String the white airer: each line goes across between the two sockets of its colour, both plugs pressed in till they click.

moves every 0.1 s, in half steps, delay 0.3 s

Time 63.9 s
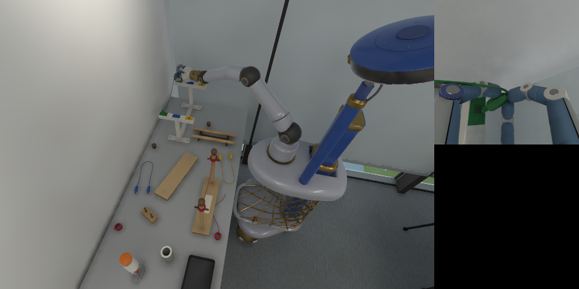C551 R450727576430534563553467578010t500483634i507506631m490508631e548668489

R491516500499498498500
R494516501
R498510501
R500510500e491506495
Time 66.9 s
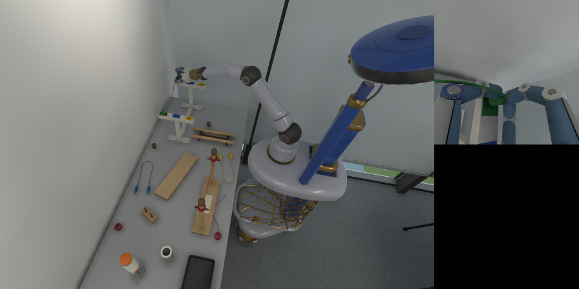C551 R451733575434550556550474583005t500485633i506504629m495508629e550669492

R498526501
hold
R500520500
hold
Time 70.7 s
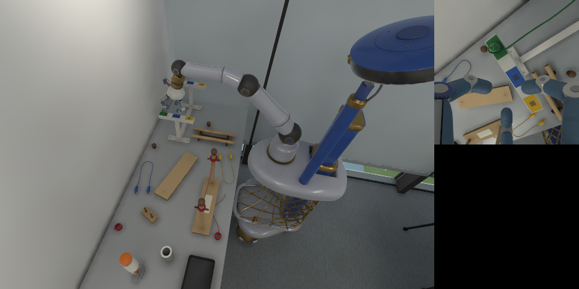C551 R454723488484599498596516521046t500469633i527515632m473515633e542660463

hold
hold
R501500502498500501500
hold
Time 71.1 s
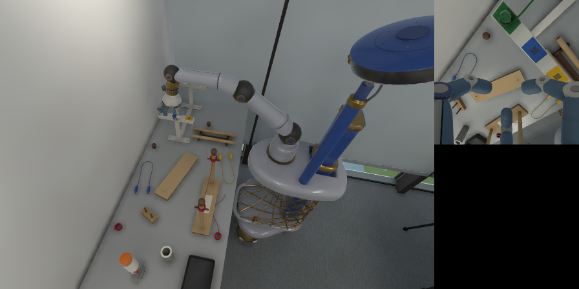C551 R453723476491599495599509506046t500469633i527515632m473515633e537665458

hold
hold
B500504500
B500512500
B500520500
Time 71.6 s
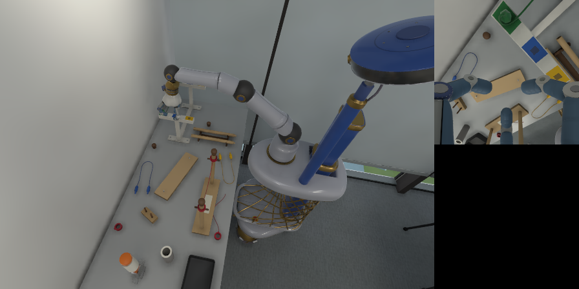C551 R453723476491599494599509506046t500469633i527515632m473515633e537665458

B500527500
B500534500
B500540500
B500545500
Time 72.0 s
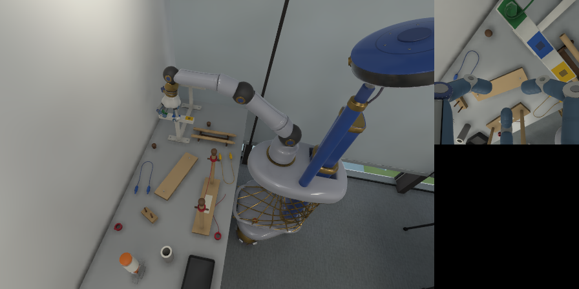C551 R452723471491599494599509506046t500469633i527515632m473515633e536665454

B501549500
B501551500
B500552500
B500552500
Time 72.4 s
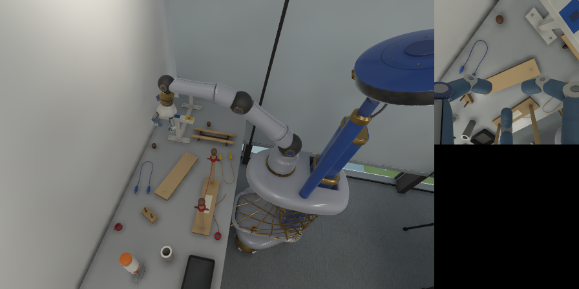C551 R449723454491599494599509506046t500469633i527515632m473515633e533665437

B500551500
B500548500
B500545500
B500539500
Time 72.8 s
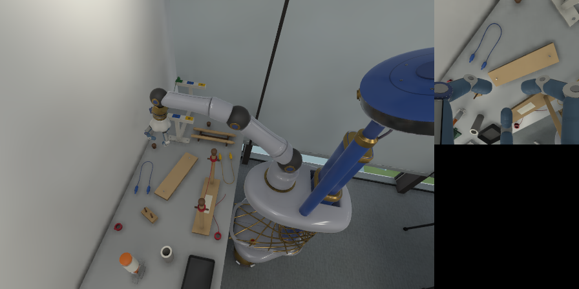C551 R444723432491599494599509506046t500469633i527515632m473515633e528665415

B500533500
B500526500
B501519500
B501511500
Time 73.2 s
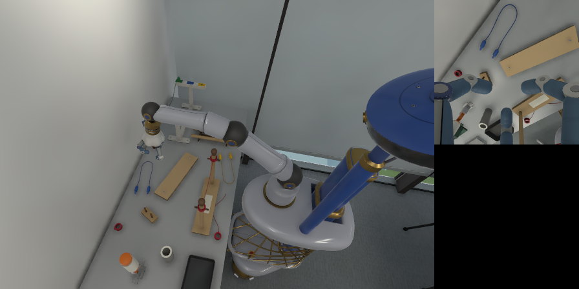C551 R440723412491599494599509506046t500469633i527515632m473515633e524665395

hold
hold
R496520502
R487546500
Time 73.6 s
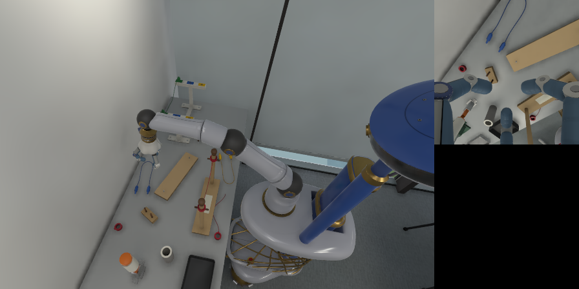C551 R438723404491599494599509506046t500469633i527515632m473515633e522665387

R478574500503500496500
R472596502
R469610504504500498500
R467614505
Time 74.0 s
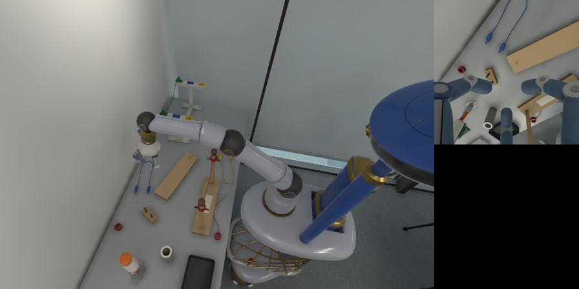C551 R437728404491599494599509506046t500469633i527515632m473515633e521666387

R467618505503500501500
R470616506502500504500
R476612505497500504500
R481602507495502504500
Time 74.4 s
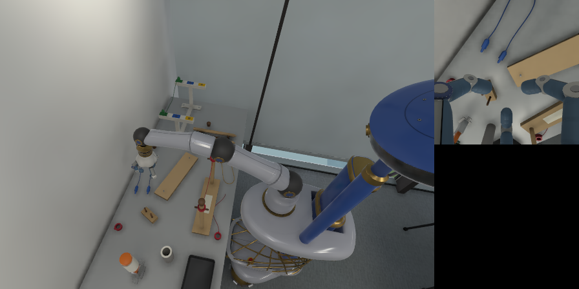C551 R430751405494600496600506506046t500469633i527515632m473515633e513680387

R489576505495502504500
R496550502
R498524501
hold
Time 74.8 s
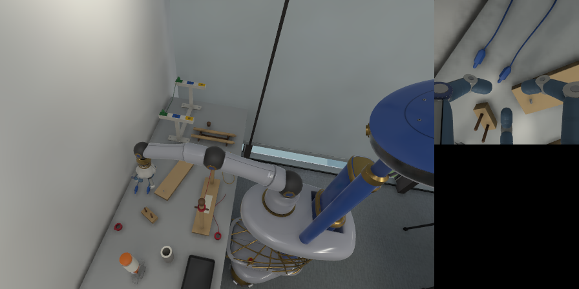C551 R425775406493600495600508506046t500469633i527515632m473515633e507696389

hold
hold
hold
hold
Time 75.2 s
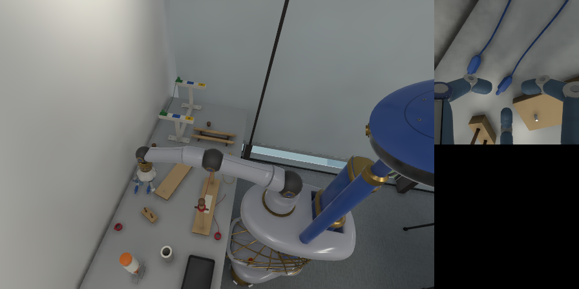C551 R424782406491599494599509505046t500469633i527515632m473515633e506700390

hold
R501498497
hold
R500500500
hold
R500504500
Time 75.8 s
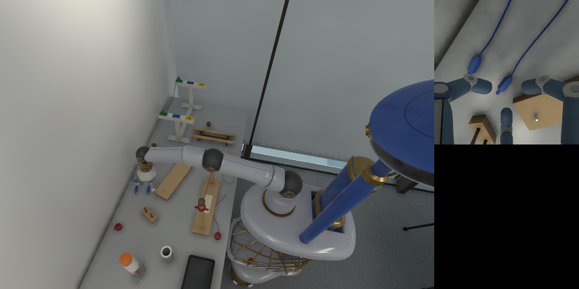C551 R424782406491599494599509505046t500469633i527515632m473515633e506699390

R500520500505500496500
R499538498507498492500
R499540498
R500532500502500499500
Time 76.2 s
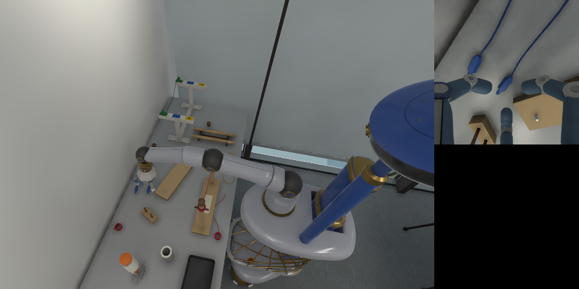C551 R424782406491599494599509505046t500469633i527515632m473515633e506699390

R501522502
R500516500
R500508500
R500504500
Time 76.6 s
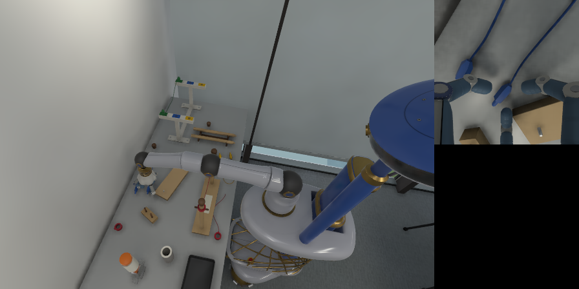C551 R424790406495600497600505506046t500469633i527515632m473515633e504708389

hold
hold
Rt500501500i498499501m503499500
Rt500503500i496498501m504498500
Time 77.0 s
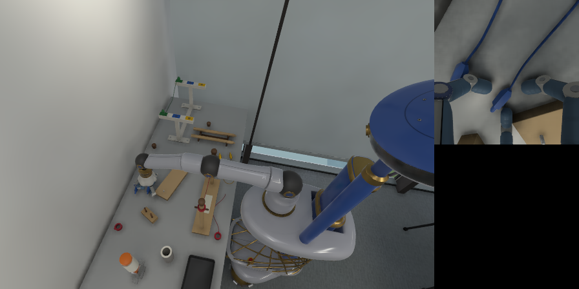C551 R424793406495600497600505506045t500469633i526515632m473515633e504710389

R500502500m504498500
Rt500504500i496498500m504498500
Rt500505500i496498500m504498500
Rt500505500i496498501m504498500
Rt500504500i497498501m504498500
Rt500503500i496498501m504498500
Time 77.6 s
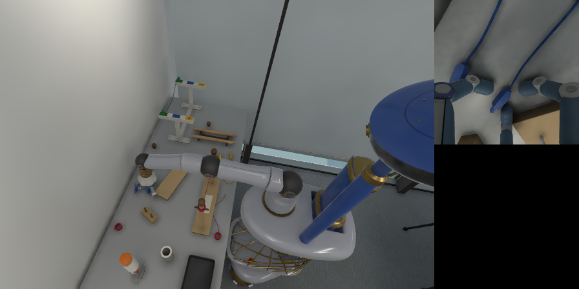C551 R424793406495600498600505506037t500472633i522513632m477513633e504710389

Rt500503500i496497501m505498500
Rt500504500i496497500m505498500
Rt500504500i496497500m505497500
Rt500504500i496498500m505497500
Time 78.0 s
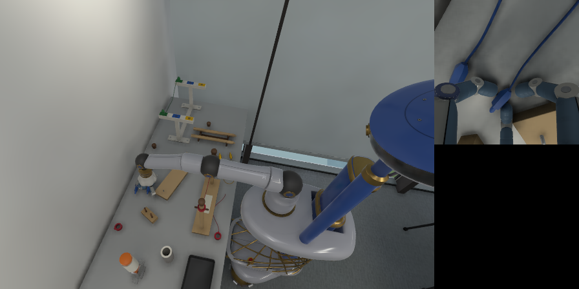C551 R424793406495600497600505506027t500478633i518511632m481511633e504710389

Rt500500499i499500500m501499499
Rt500503497i495497497m505497496
Rt500507495i491495493m509494493
Rt500509494i489493491m511493491
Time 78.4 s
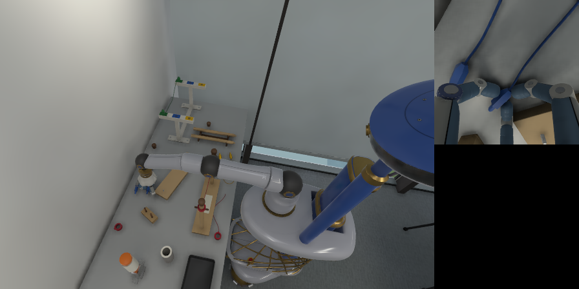C551 R424793406495600497600505506019t500481633i514508633m485509633e504710389

Ri491494493m509494494
Rt500511494i493493495m507494496
Ri495494497m505494498
Rt500509495i497494499m502495499
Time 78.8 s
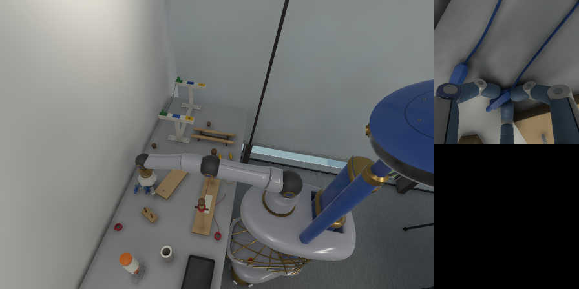C551 R424793406495600497600505506013t500481632i510507630m490507630e504710389

Rt500508495i499495499m500495499
Ri498494498
Ri498494498
hold
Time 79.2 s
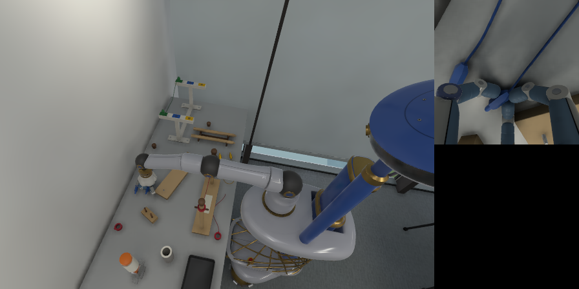C551 R424793406495600497600505506011t500482633i509507630m492507630e504710389

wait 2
R500488500t500507495i500494499m499495500
R500472500i501495499m497496500
R501452497502498499500m497496501
R500434496505496502500t500507497i496497498m503497498
